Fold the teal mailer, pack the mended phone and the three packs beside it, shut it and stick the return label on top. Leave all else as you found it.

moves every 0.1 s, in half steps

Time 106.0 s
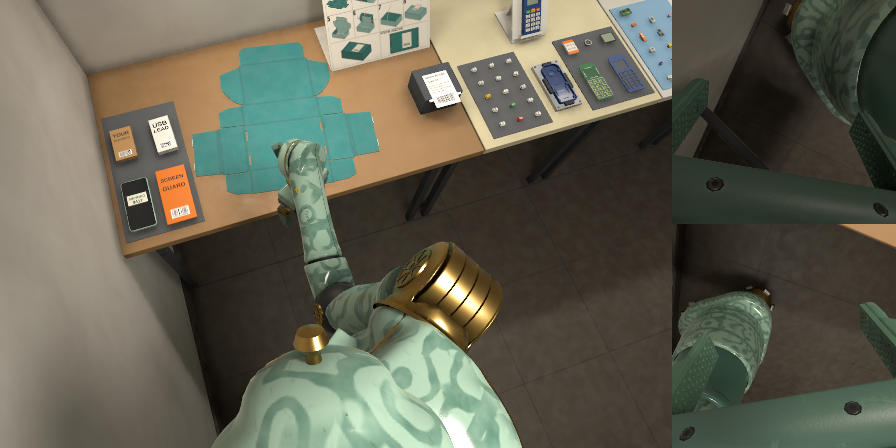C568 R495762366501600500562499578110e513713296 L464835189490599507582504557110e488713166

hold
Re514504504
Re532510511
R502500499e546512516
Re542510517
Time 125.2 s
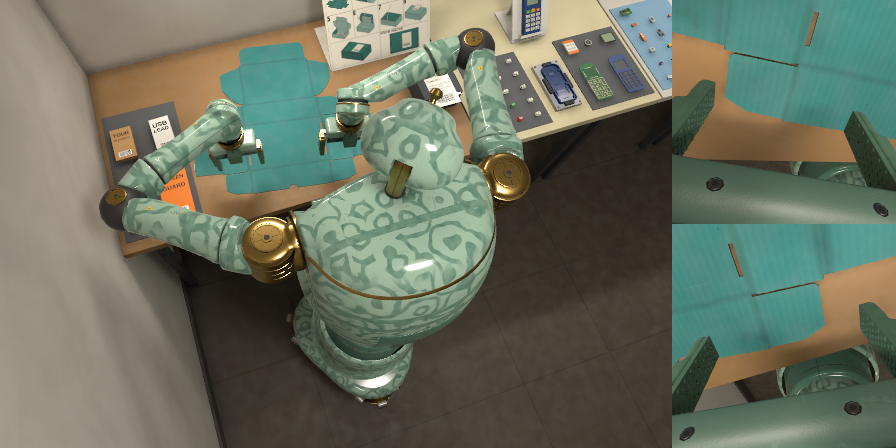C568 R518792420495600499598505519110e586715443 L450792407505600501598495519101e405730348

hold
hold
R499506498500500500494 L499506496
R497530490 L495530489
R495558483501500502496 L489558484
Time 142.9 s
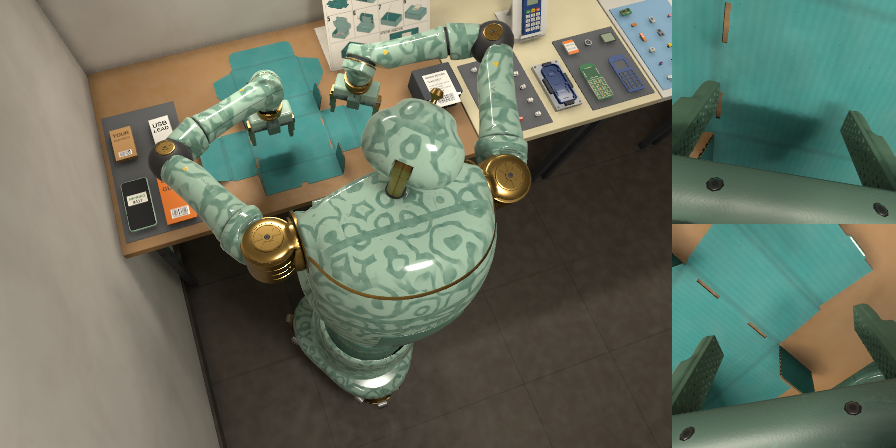C568 R523784443499600502597502476102e594709442 L469801432499600499594502533095e423734377

R488494472503538503500 L506576500
R490496474503536503500 L501556498
R490496472502536506503 L498538499
R492496471504536505500 L498518501
R492500473503536503500
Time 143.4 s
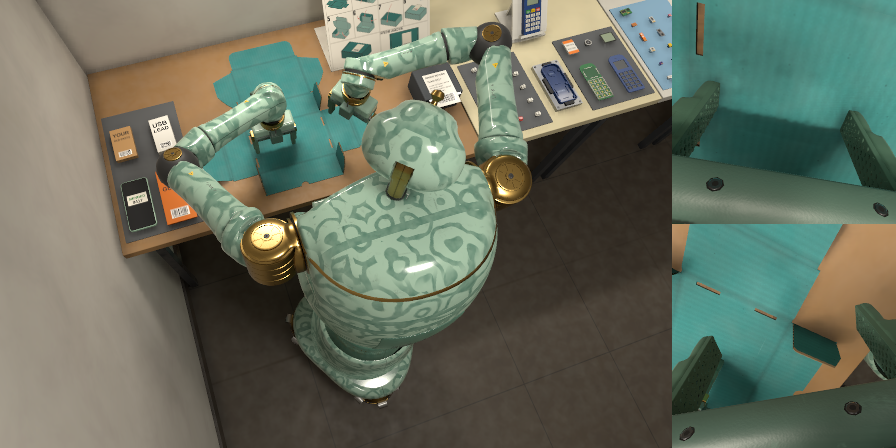C568 R521782435496600506583507444105e593709442 L469810432499600500594501533094e425741377

R489500476503538503500 L498518499
R491498476504538505503
R491496476504538505500
R491498476503536503500
R490500474503536503500
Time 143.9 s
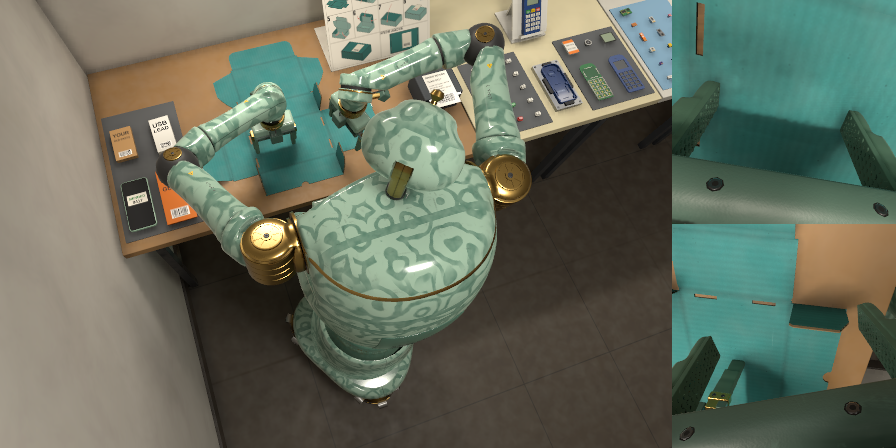C568 R518782428495599511557512419108e589711442 L469810432499600500594501533094e425741377

R490504474504536505500e484516501
R493516475504536505500
R493534477504534505500
R496566487505522503500
R497586497
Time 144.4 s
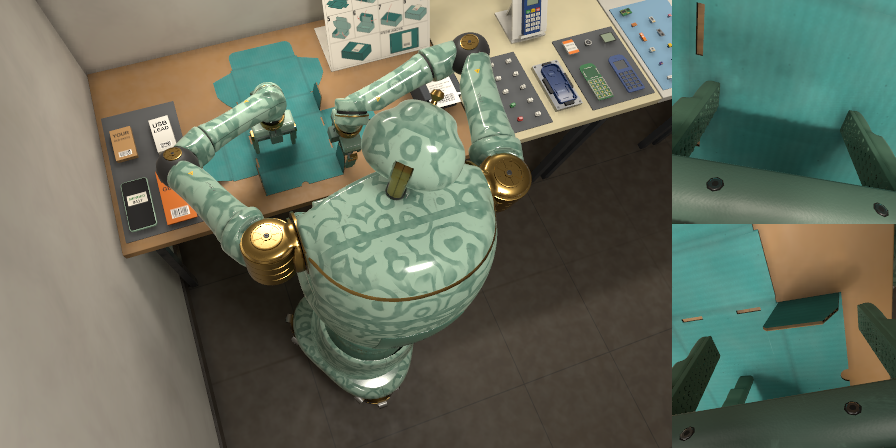C568 R517793422495598516533517407108e584718443 L469810432499600500594501533094e425741377

R500560500
R500522500
hold
hold
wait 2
R498500507
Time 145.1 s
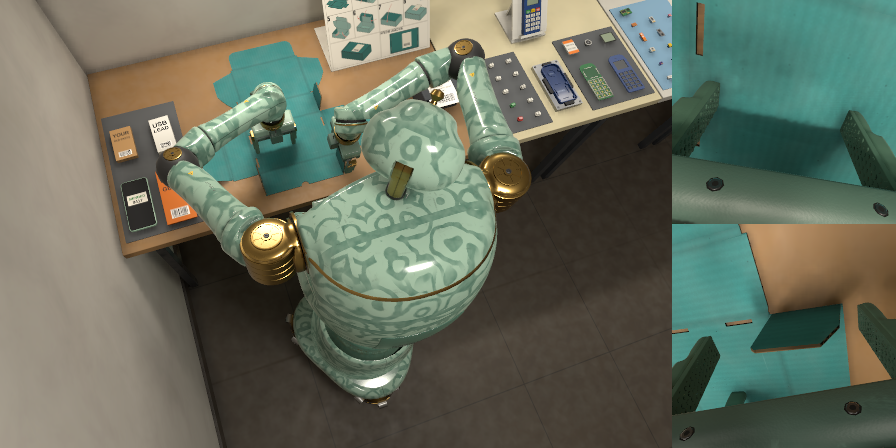C568 R517798422494598516533517407108e583723442 L469810432499600500594501533094e425741377

hold
hold
hold
R496498509 L498520499
R494496516502500501500
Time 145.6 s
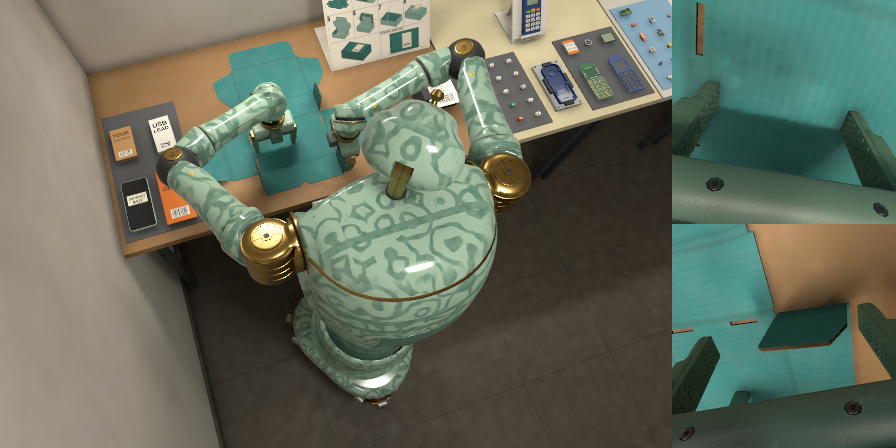C568 R516797424494598517533518407108e583723443 L469810432499600500594501533094e425741377

R493494519
R491492519
R488482524502500499500
R489470532
R484466544
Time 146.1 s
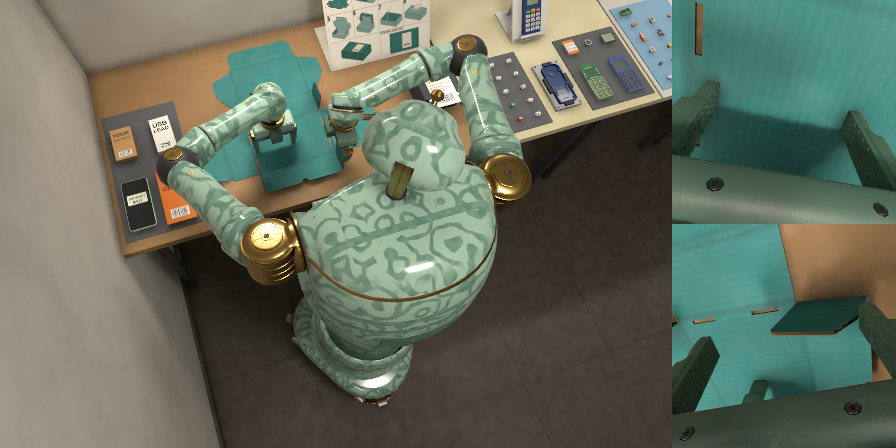C568 R514792430494598518533518407108e583720442 L469810432499600500594501534095e425741378

R481468556
R478478561
R477488565 L497520497
R476498567
R476508567
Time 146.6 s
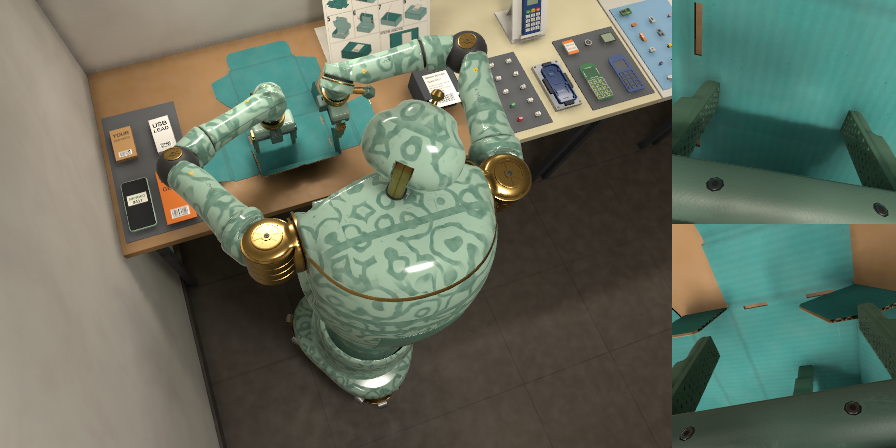C568 R508788445495598517533518407108e582716442 L469810432499600500594501534095e425741378

R479518562
R482520553502500501500
R498498507498500501500
R512470469493500498500
R504464491489500497500
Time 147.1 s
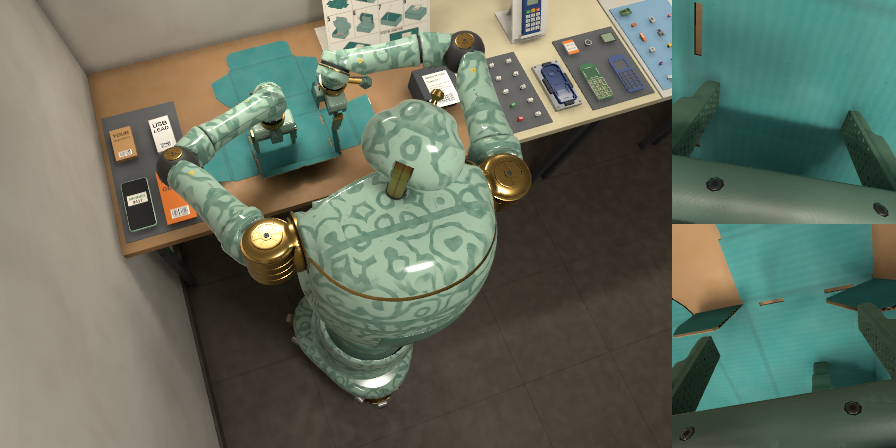C568 R507785448496599513533513407108e580716442 L469810432499600500594501534095e425741378

R487476533484500494500
R475494564486500496500
R472508577489500497500
R474530574491500496500
R478548561495500497500
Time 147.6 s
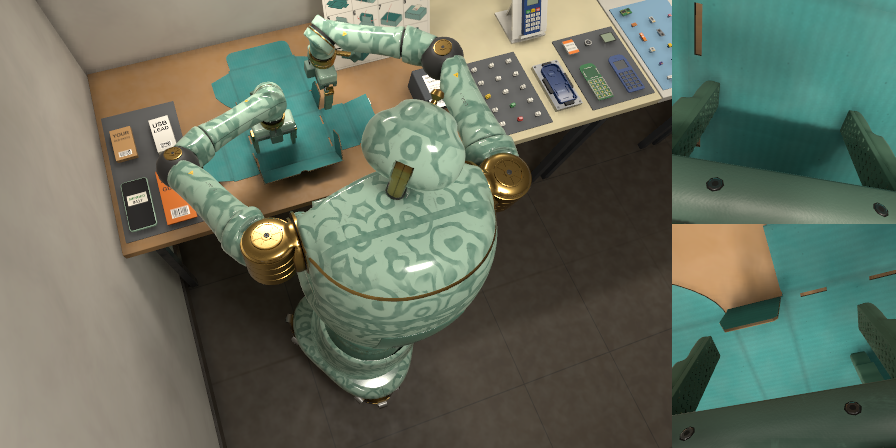C568 R501788465500600500534500406108e569719439 L469810432499600500594501534095e425741378

R487570535
R495578512500500500500
R504548491
R508508477498500499500
R511478472493500498500
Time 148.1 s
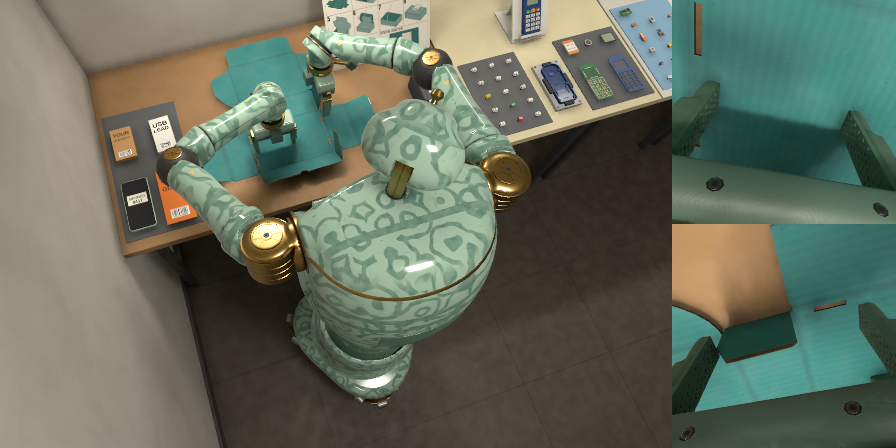C568 R501798465501600499533499406108e565726438 L469810432499600500594501534095e425741378

R511468466486500496500
R495508512502500501500 L499500502500500500500
hold
hold
hold
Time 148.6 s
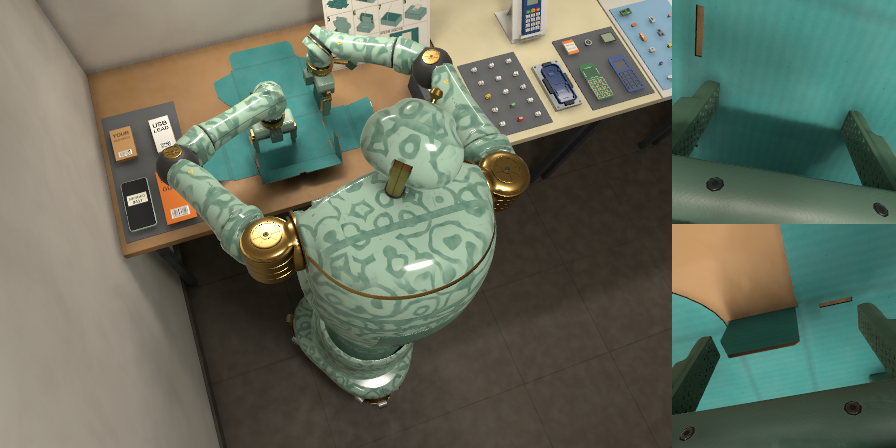C568 R501798466500600499534499406108e565726438 L469810433500600500594501534095e425741378

hold
R500502500500500500460 L499504498
R500502500500500500460 L499508498
R501502498500500500460 L499512498
R501502496499500498509 L498516501
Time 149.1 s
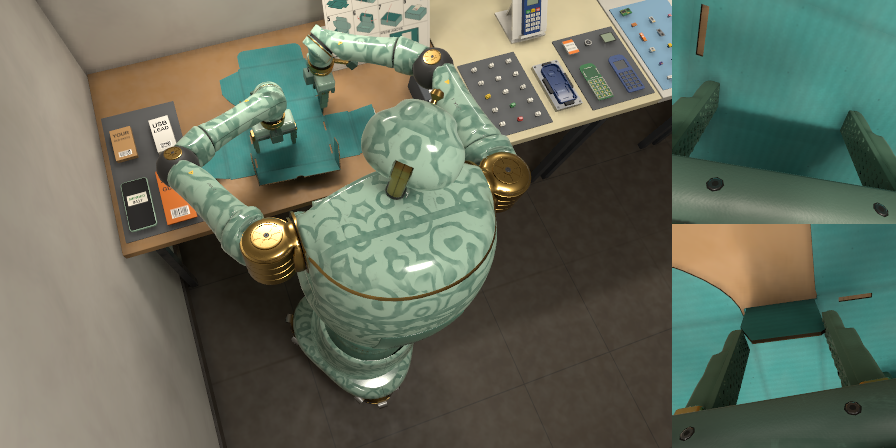C568 R501798466500600501534501406058e566726438 L469810432499600500594501534095e425741378

R502504493
R504506491498500499540
R505504494498502499533
R503502495
R502494491496500499500
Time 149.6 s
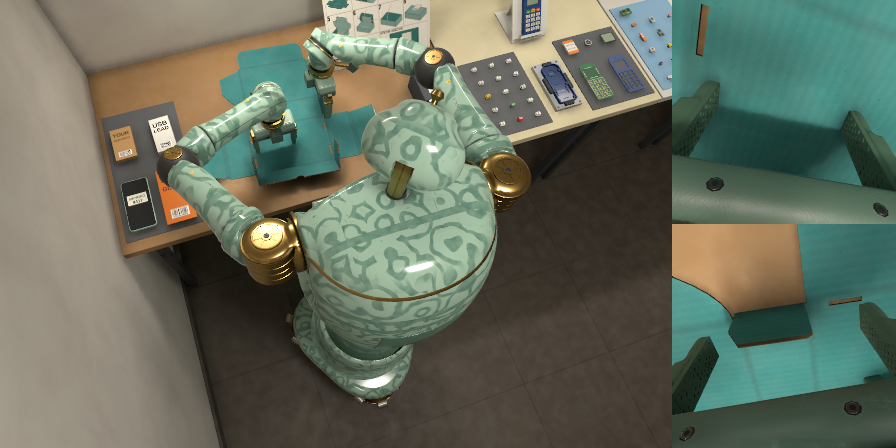C568 R502798464501600499533499406110e566726438 L469810432500600500594501534095e425741378

R503484489493500498500
R504480486493500498500
R506478484491500498500
R511472472488500495500
R514468461486500494500
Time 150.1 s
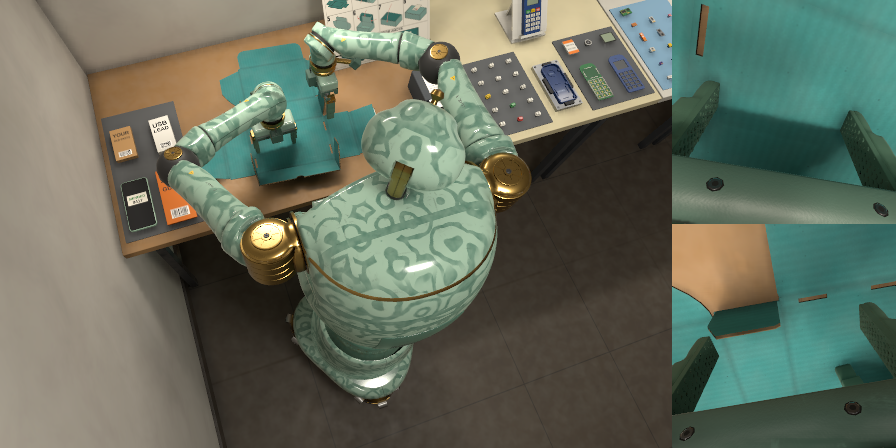C568 R504792459503600492533491406110e568722439 L469810432500600500594501534095e425741378

R517472449484500494500
R518480447484500494500
R518490447484500494500
R517498451486500496500
R515504458491500496500
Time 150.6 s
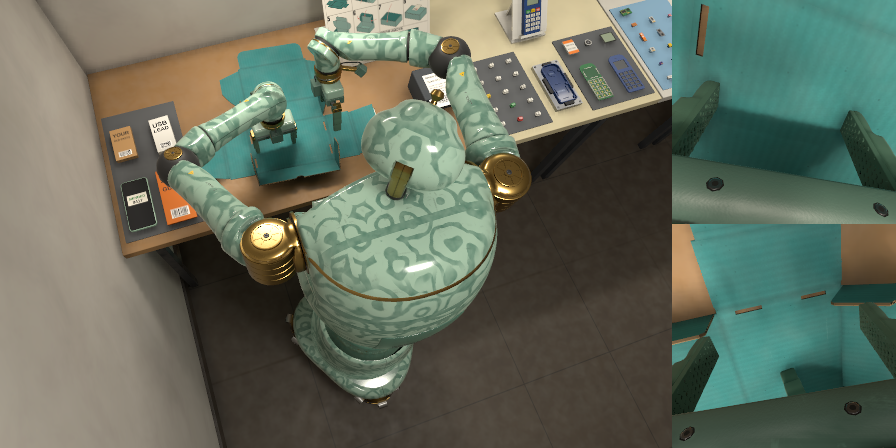C568 R509788444508597478532477408110e573719441 L469810432500600500594501534095e425741378

R511506466493500498500
R509510472
R508512477
R504512486507500502500
R501514496514500504500
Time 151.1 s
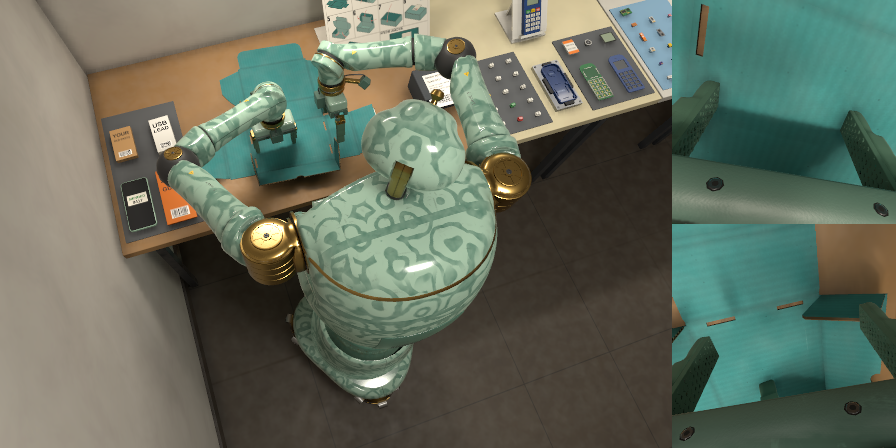C568 R511790438508597479532477408110e577721441 L469810432500600500594501534095e425741378

R502514499518500505500
R500512500516500506485
R496510509507500502500
R495514520499500498474
R494514523498500499500
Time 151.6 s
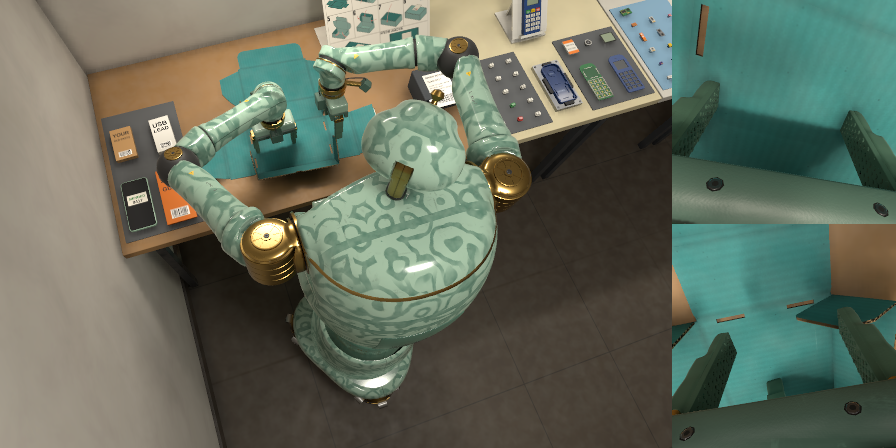C568 R511791439505599485533484407080e578720442 L469810432500600500594501534095e425741378

R493514521500500500486
R493512519504500501500
R493510519506500500488
R493510519509500502500
R494508516511500503489
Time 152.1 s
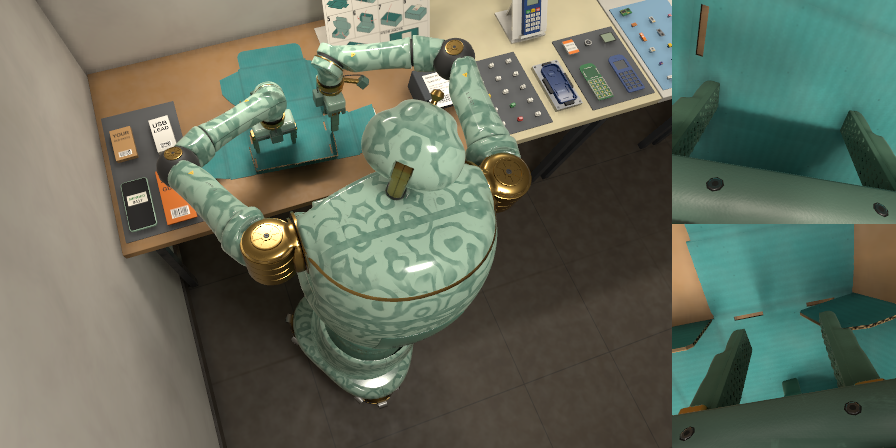C568 R509793444504599489533488406043e576721441 L469810432500600500594501534095e425741378

R496508514516500506500
R497506511516500506500
R498502507509500504500
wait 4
R498502501
hold
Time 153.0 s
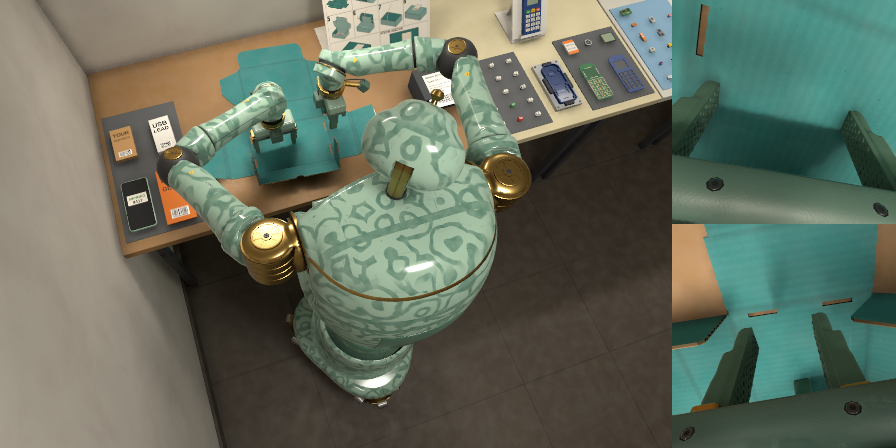C568 R509794445501600498533498406043e578721442 L469810432500600500594501534095e425741378

hold
hold
R494470516502500499500 L498516501500498500500
R489442532502500501507 L498516501500494500500
R481452549 L497516503500492500500
R477482563500500500525 L497518503500492500500
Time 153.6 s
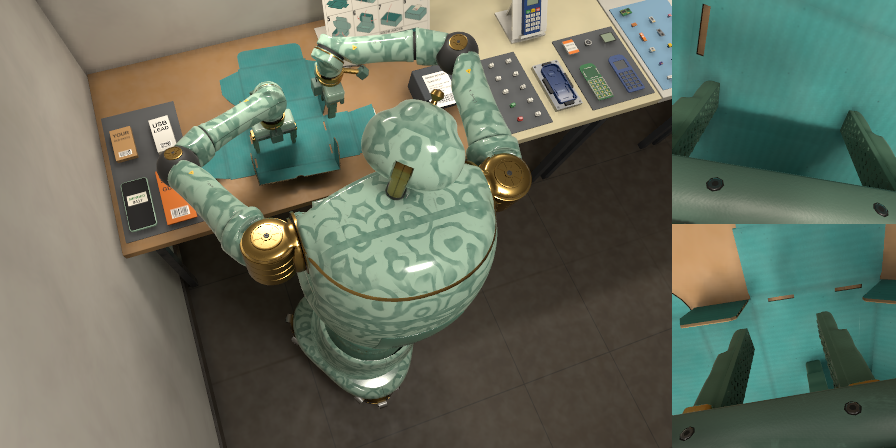C568 R506786451500600499533499406050e576716441 L469810432500600500594501535095e425741378

R474496570502500499500 L497518503501492502500
R475502565502500501523 L497518503501490502500
R481516551502500501500 L497518503501490502500
R488530537502500501511 L497518503499490502500
R492540521
